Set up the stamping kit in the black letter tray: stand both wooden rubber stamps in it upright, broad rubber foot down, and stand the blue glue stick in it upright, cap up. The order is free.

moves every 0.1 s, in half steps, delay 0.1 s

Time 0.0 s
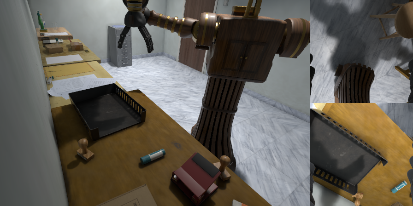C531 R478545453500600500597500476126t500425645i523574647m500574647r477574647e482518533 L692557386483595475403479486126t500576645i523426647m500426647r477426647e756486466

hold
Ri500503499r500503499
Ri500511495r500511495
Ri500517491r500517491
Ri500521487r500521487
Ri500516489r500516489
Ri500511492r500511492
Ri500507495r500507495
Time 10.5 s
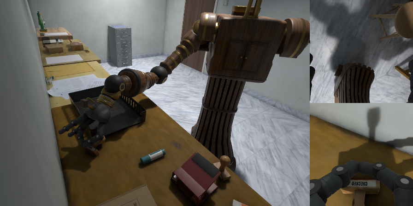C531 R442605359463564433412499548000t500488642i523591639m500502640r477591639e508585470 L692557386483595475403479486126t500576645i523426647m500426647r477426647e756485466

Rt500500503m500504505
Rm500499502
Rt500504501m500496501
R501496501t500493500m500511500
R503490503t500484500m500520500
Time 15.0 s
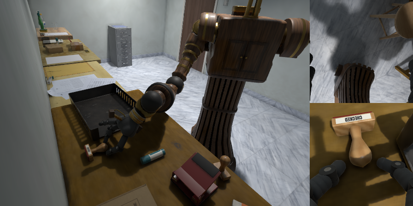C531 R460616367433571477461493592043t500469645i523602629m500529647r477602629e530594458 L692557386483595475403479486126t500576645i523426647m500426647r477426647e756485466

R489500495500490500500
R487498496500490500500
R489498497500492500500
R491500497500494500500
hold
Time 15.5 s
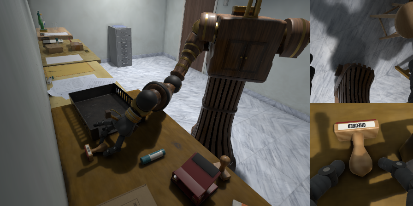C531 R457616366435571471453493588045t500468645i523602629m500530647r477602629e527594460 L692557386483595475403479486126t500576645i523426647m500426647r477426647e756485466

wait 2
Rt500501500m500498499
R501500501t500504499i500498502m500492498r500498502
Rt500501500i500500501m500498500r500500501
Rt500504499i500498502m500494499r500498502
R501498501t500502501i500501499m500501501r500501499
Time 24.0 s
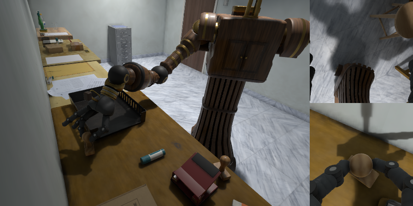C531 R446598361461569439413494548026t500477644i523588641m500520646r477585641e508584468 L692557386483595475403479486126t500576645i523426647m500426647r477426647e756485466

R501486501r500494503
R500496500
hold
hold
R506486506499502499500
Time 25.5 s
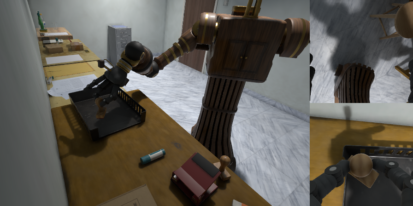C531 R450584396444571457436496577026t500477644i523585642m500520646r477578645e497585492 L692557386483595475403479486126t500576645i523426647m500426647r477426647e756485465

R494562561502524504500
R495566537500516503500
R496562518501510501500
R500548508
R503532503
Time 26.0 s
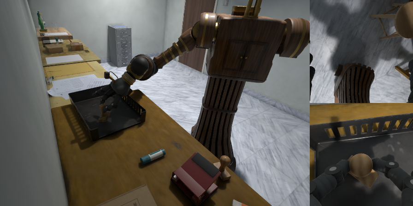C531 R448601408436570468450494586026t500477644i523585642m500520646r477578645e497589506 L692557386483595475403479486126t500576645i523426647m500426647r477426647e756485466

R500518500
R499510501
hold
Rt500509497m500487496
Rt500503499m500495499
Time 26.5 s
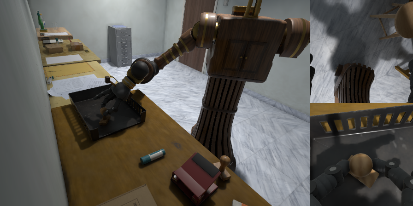C531 R448604408436570468450493586026t500477644i523585642m500520646r477578645e498591507 L692557386483595475403479486126t500576645i523426647m500426647r477426647e756485466

Rt500499500m500501500
Rt500498500m500502500
Rt500497500m500503500
Rt500496500m500504500
Rt500495500i500508494m500505500r500512494
Ri500513491r500514492
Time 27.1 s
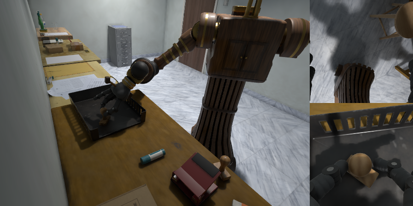C531 R448604408436570468450493586035t500472645i523585642m500525646r477579645e498591507 L692557386483595475403479486126t500576645i523426647m500426647r477426647e756485466

Rt500498500i500514490m500503500r500517489
Ri500510492r500512492
Ri500506495r500510492
Rr500506495
Ri500504497
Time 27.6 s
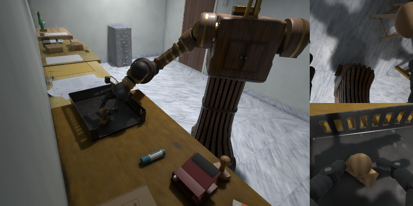C531 R448604408436570468450493586041t500470645i523600632m500528647r477599632e498591507 L692557386483595475403479486126t500576645i523426647m500426647r477426647e756485466

Ri500502498r500502498
hold
Rt500497500i500502498m500503500r500501499
R503490500
R506478500t500498500
R513456498499500499500
R522438491
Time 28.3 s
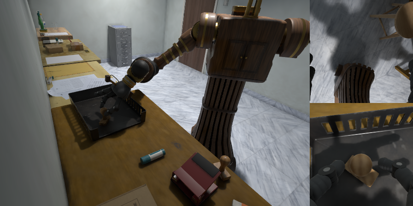C531 R449602408436570468450493586045t500468645i523601631m500531647r477602629e498590507 L692557386483595475403479486126t500576645i523426647m500426647r477426647e756485466

R539440474500498494500
R554458455500496492500
R565478438500496492500
R571496426501498490500
R570506421503500491500
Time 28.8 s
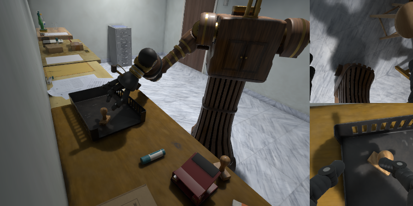C531 R461590399441573466448497585046t500468645i523601631m500531647r477602629e504594490 L692557386483595475403479486126t500576645i523426647m500426647r477426647e756485466

R572510419503500494500
R572512419503500497500
R569516419503500500500
R568520421503502500500
R566522422
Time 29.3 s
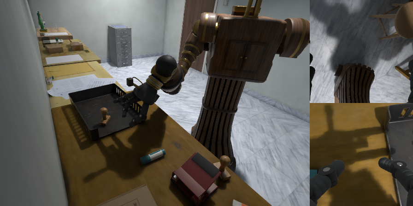C531 R481593376444577469448497585046t500468645i523601631m500531647r477602629e530598462 L692557386483595475403479486126t500576645i523426647m500426647r477426647e756485466

R563522422501502501500
R558522431500502503500
R544518448500500503500
R528512468
R511504486499500501500
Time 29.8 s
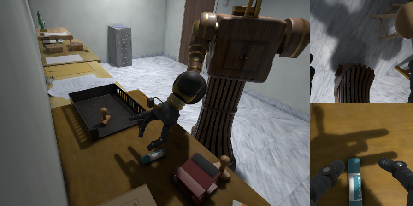C531 R497599357443577471449495586046t500468645i523601631m500531647r477602629e549593448 L692557386483595475403479486126t500576645i523426647m500426647r477426647e756485466

hold
hold
hold
hold
hold
hold
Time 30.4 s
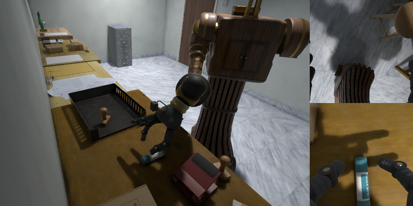C531 R498600355442576471449495586046t500468645i523601631m500531647r477602629e551592447 L692557386483595475403479486126t500576645i523426647m500426647r477426647e756485466

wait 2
R497516500
R496534499
R493552499
R491558497
R493552499500498500500
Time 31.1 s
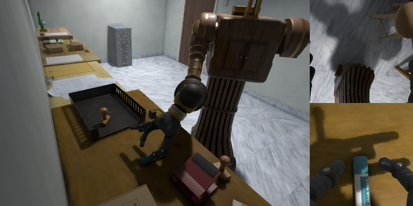C531 R497609354442576471449495586046t500468645i523601631m500531647r477602629e550594449 L692557386483595475403479486126t500576645i523426647m500426647r477426647e756485466

R496540499t500504500i500502498m500496500
R499524499m500495500
R500514500t500505500m500495500
Ri500502498m500495499r500499501
Rt500502500m500499500r500501500
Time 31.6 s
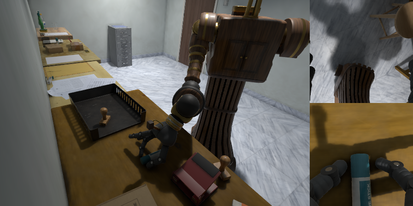C531 R496617354443576470449495586037t500472645i523600631m500526646r477602629e550596451 L692557386483595475403479486126t500576645i523426647m500426647r477426647e756485466

Rt500504499i500502499m500494499r500499501
Rt500501500i500504497m500501500r500499500
Rt500503500i500502498m500497500
Rt500504501m500497501r500502498
hold
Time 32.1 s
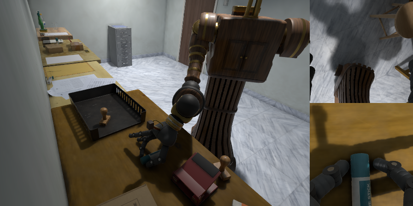C531 R496617354443576470449495586031t500475644i523602630m500523646r477598633e550597451 L692557386483595475403479486126t500576645i523426647m500426647r477426647e756485466

R500500500t500504500m500496500
Rt500505500m500495500r500504496
Rt500505500m500495500
Rt500501500m500498500
Rt500503499i500502498m500494498r500503497
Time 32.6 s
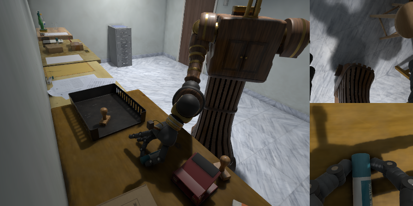C531 R496617354443576470449495586022t500479645i523600632m500519647r477598633e550596451 L692557386483595475403479486126t500576645i523426647m500426647r477426647e756485466

Rt500507497i500499501m500489495r500501499
Rt500505498i500495504m500492497r500497502
Ri500495504m500494498r500497502
Rt500504499r500498501
Ri500497502
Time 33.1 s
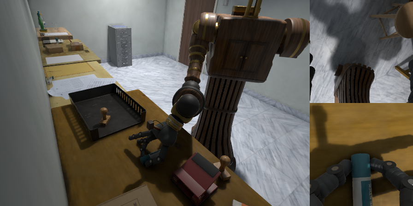C531 R496617354443576470449495586021t500479645i523595635m500518646r477591638e550596451 L692557386483595475403479486126t500576645i523426647m500426647r477426647e756485466

Rr500503498
Ri500497502
Rt500505498i500496503m500492497r500502498
R501494501t500503499m500496499r500502499
R503486503i500499501r500502498
R507472504i500502498r500499500
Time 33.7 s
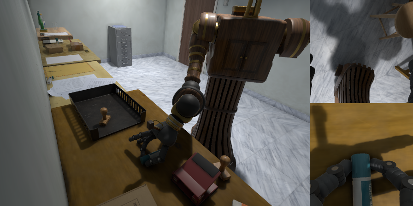C531 R496616354443576470449495586021t500479645i523590639m500518646r477592638e550597451 L692557386483595475403479486126t500576645i523426647m500426647r477426647e756485466

R511464508i500504497r500499500
R516462510r500498501
R519464512t500502500i500500499m500496499
R522466515i500500499m500497499r500501500
R527470518r500502499
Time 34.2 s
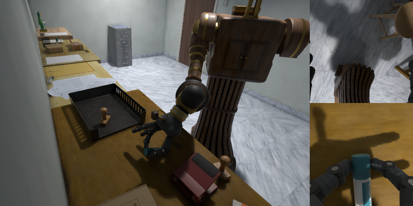C531 R500608356443576470449495586021t500479645i523593637m500518647r477591638e552596450 L692557386483595475403479486126t500576645i523426647m500426647r477426647e756485466

R532472519t500502499i500502499r500502498
R532474519i500502499r500502498
R530476518i500502499
R526474516r500502499
R520468514i500501499m500498499r500502499
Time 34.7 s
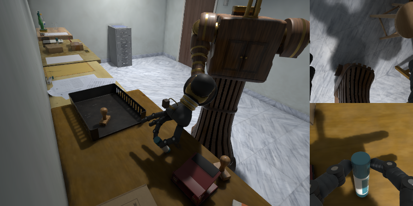C531 R508600361443576470448495586022t500479645i523594636m500518647r477594636e558598451 L692557386483595475403479486126t500576645i523426647m500426647r477426647e756485466

R514462508
R509466505t500501500
R504476504i500501499m500497499
R501486501
hold
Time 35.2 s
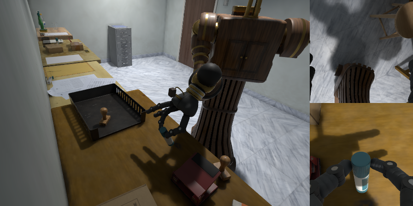C531 R512592364443576470449495586022t500479645i523595635m500518646r477596635e561597449 L692557386483595475403479486126t500576645i523426647m500426647r477426647e756485466

hold
hold
hold
R490494507t500503499m500496499
R475488518499498499500t500506498i500498502m500491497r500497502
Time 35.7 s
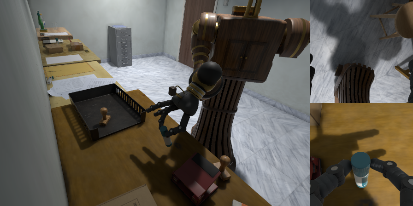C531 R512591364443576470449495586022t500478645i523596634m500518646r477596635e561596449 L692557386483595475403479486126t500576645i523426647m500426647r477426647e756485466

R455482532494496497500t500507497i500495504m500490496r500493505
R440474545493496499500t500508498i500493504m500489497
R433470552494494500500i500493504m500490497r500493504
R431470555494494500500t500507498i500493504r500493504
R431472558494494500500i500495503m500489496r500493504
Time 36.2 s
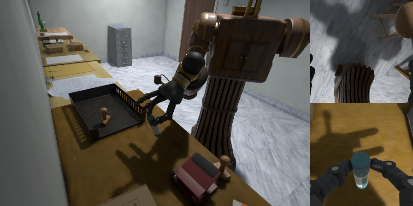C531 R499586373444575465445499584020t500480645i523589639m500517646r477589640e546599455 L692557386483595475403479486126t500576645i523426647m500426647r477426647e756485466

R433478561492494503500i500495503r500493504
R436484566490494507500i500495503
R441492573489496512500i500495503r500496502
R448500575488496516500i500495503
R455506573489496520500
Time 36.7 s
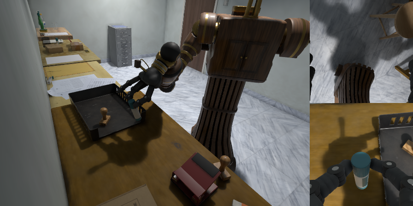C531 R481581391443569456441503581020t500480645i523582643m500517646r477580644e518600478 L692557386483595475403479486126t500576645i523426647m500426647r477426647e756485465

R461512570489498523500
R462520566491498524500
R469534553495498520500
R478550537497498514500
R486550520499500510500
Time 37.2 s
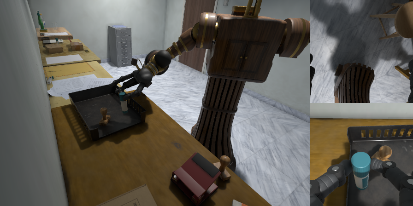C531 R470585409432552448439497579020t500480645i523579645m500517646r477579645e496588517 L692557386483595475403479486126t500576645i523426647m500426647r477426647e756485465

R495540509
R499522501
hold
R499500501
hold
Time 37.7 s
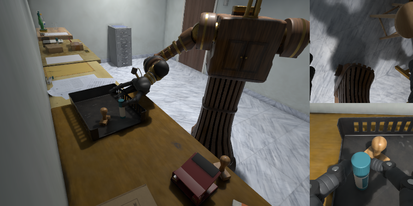C531 R468594411429548448439495579020t500480645i523578645m500517646r477579645e497588523 L692557386483595475403479486126t500576645i523426647m500426647r477426647e756485466

hold
hold
R500506500
R501514501
R501520501
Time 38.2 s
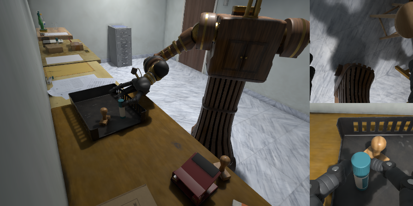C531 R468595411429548448439495579020t500480645i523578645m500517646r477579645e497589524 L692557386483595475403479486126t500576645i523426647m500426647r477426647e756485465

R500520500
R500516500
R500510500
hold
Rt500505498i500499500m500492497r500499500
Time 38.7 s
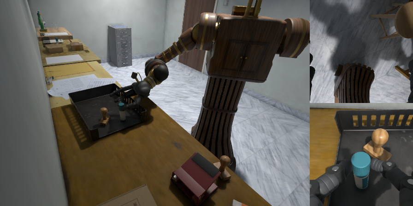C531 R468599411429548448439495579020t500480645i523578645m500517646r477579645e500592524 L692557386483595475403479486126t500576645i523426647m500426647r477426647e756485466

Rt500502499i500499500m500497499
Rt500499500i500501500m500501500r500501500
Rt500498500i500501500m500502500r500501500
Rt500496500m500503500
Rt500495500m500504500
R500500500i500511494m500505500r500511494
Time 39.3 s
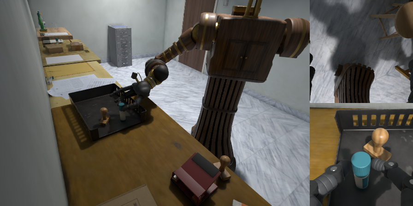C531 R468600412429548448439495579026t500477645i523579645m500520647r477579645e500592524 L692557386483595475403479486126t500576645i523426647m500426647r477426647e756485465

Ri500514492r500517490
Ri500514492r500517489
Rt500499500i500512491r500512490
Ri500510492r500507494
Ri500504496r500507494
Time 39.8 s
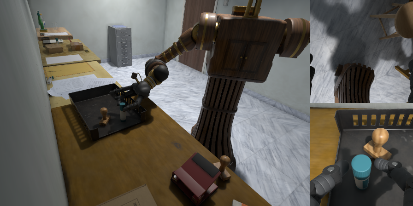C531 R468600411429548448439495579033t500474645i523596635m500525647r477597634e500592524 L692557386483595475403479486126t500576645i523426647m500426647r477426647e756485466

Ri500503498r500507494
Rr500504496
Ri500504497
Ri500505495
hold
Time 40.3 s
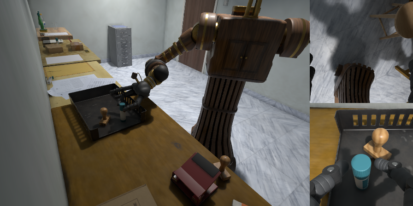C531 R468600411429548448439495579034t500474645i523600632m500525647r477602630e500592524 L692557386483595475403479486126t500576645i523426647m500426647r477426647e756485466

R501494501t500491500i500504497m500509500
R501486501t500490500m500510500
R508470500500496500500
R517450497503492500500i500501499
R528442488507482501500
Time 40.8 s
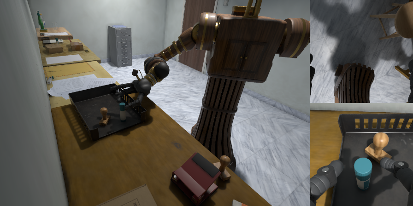C531 R470595411430548447437495578051t500465645i523603629m500534647r477602629e498589524 L692557386483595475403479486126t500576645i523426647m500426647r477426647e756485466

R542446476511470503500
R553458465514462505500
R558474456516456507500
R560486452514452505500
R558490451513452504500
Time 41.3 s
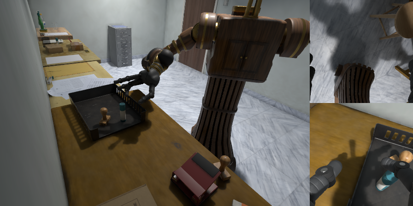C531 R483584402448553433416483551053t500464645i523603629m500535647r477602629e494585519 L692557386483595475403479486126t500576645i523426647m500426647r477426647e756485466

R557494452511454505500
R555496451511454505500
R555498451511454503500
R555498451510454501500
R555498451509454503500
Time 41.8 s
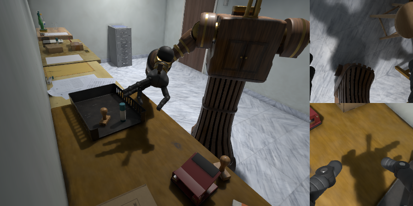C531 R500583388479561423403476508053t500464645i523603629m500535647r477602629e501594505 L692557386483595475403479486126t500576645i523426647m500426647r477426647e756485466

R557500449510454504500
R557500449510452504500
R557500449509450503500
R555502451507450504500
R554502452506450503500
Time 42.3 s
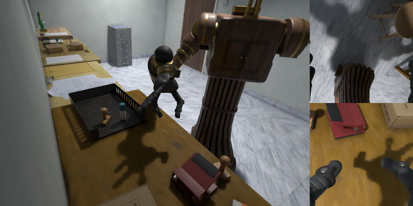C531 R516583374512567427411475462053t500464645i523603629m500535647r477602629e513599484 L692557386483595475403479486126t500576645i523426647m500426647r477426647e756485466

R553502454506450503500
R551502455504450504500
R551502455504450504500
R553502456506450503500
R553502456504450501500
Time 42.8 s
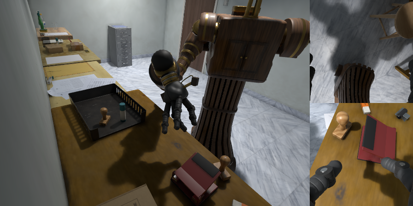C531 R532584361542572445441476423053t500464645i523602629m500535647r477602629e525594462 L692557386483595475403479486126t500576645i523426647m500426647r477426647e756485466

R554504458501450501500
R554506458501450501500
R556506459500450503500
R554506463499454501500
R550508468497458500500
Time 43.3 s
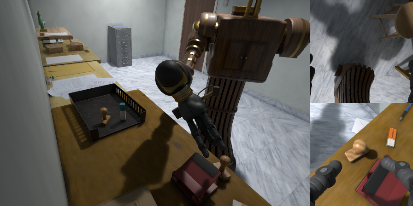C531 R548586350562573472484477404053t500464645i523602629m500535647r477602629e536579442 L692557386483595475403479486126t500576645i523426647m500426647r477426647e756485466

R542506476496466502500
R528504485497478503500
R515500493499488501500
hold
R500500500
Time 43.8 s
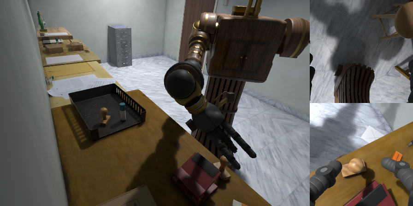C531 R556587345567573487508475403053t500464645i523603629m500535647r477602629e542564433 L692557386483595475403479486126t500576645i523426647m500426647r477426647e756485466

hold
hold
R503516500
R506536500
R507552498
R508560497
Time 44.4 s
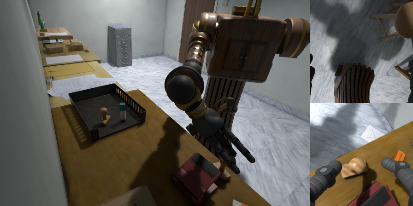C531 R557593345567573486507475403053t500464645i523603629m500535647r477602629e542566433 L692557386483595475403479486126t500576645i523426647m500426647r477426647e756485466

R506554497
R504540498t500503500m500496500
R504524498t500504500i500499501m500494499r500499501
R503514500t500503500i500500499m500497500r500501500
Rt500506499i500499501m500492498r500499501
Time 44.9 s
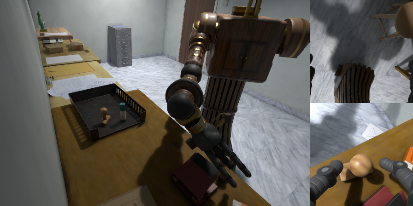C531 R559604344567573487507475403047t500466645i523602630m500531646r477602629e544569434 L692557386483595475403479486126t500576645i523426647m500426647r477426647e756485466

Rt500501500i500501499m500501500r500501500
hold
Rm500503501
Rt500503501m500497501
Rt500503500i500499501m500496500
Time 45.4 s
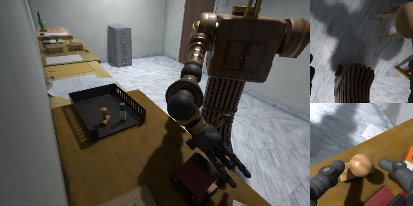C531 R559605344567573486507475403045t500468645i523603629m500531646r477602630e544569434 L692557386483595475403479486126t500576645i523426647m500426647r477426647e756485466

R501500499i500500501m500497500
Rt500504499i500499501m500495499r500501499
Rt500508498i500496504m500488497r500498501
Rt500502500i500499500m500497500r500501499
Rt500505500i500500499m500494499r500501499
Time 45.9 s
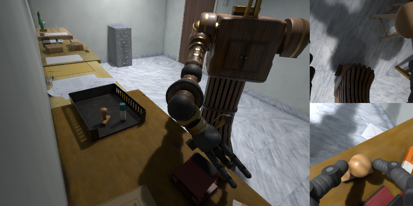C531 R559605344567573486507475403029t500474644i523600632m500521645r477599633e544569434 L692557386483595475403479486126t500576645i523426647m500426647r477426647e756485466

Rt500508498i500497502m500489497r500499501
Rt500511497i500494505m500485495r500495504
R499498501i500494505r500494505
R499492501t500511497i500494505m500485495r500494505
R499484501i500493504r500495504
